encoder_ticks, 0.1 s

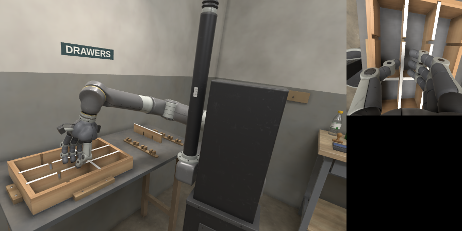R joints -67 92 103 96 -131 109 46, -233 569 92, -19 17 -97, 17 98 14, 20, tips 0 -23 175, 30 21 178, 0 20 178, -30 21 178. Torso joints 735. Base. Camera -656 -46 499, 87 42 -27, 46 -88 10
1282,3091,3223,3137,553,3291,2569,20,0,-23,175,30,21,178,0,20,178,-30,21,178,735,0,0,2048

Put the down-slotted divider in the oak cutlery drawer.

1311,3045,3233,3149,578,3300,2517,20,0,-23,175,30,21,178,0,20,178,-30,21,178,737,0,0,2048
